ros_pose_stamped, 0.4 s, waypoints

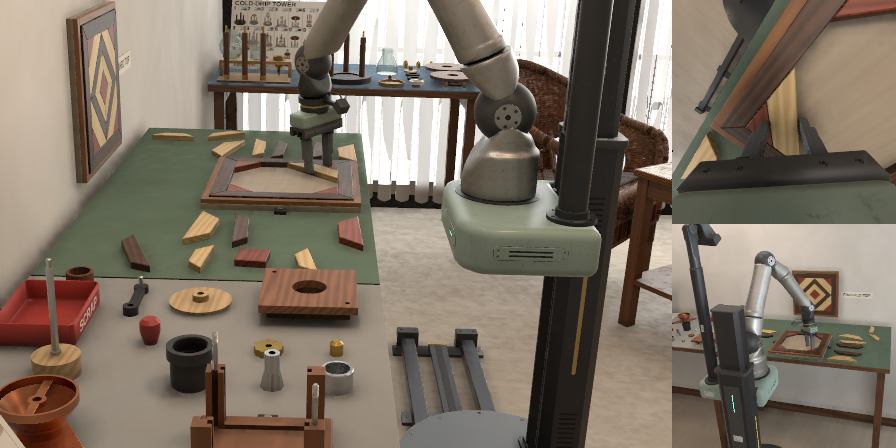R 392 -197 35, -7 -7 -100, 70 70 -9, 44. Base. Camera 370 1724 569, -1 -94 -33, -100 0 3
pose: {position: {x: 0.3922, y: -0.1970, z: 0.0349}, orientation: {x: -0.382, y: -0.923, z: 0.043, w: 0.019}}
gripper: {position: 0.0444}
base: {forward: 0.0000, left: 0.0000, turn_left: 0.000}

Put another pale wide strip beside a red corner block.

pose: {position: {x: 0.3921, y: -0.1971, z: 0.0411}, orientation: {x: -0.381, y: -0.923, z: 0.043, w: 0.019}}
base: {forward: 0.0000, left: 0.0001, turn_left: 0.000}
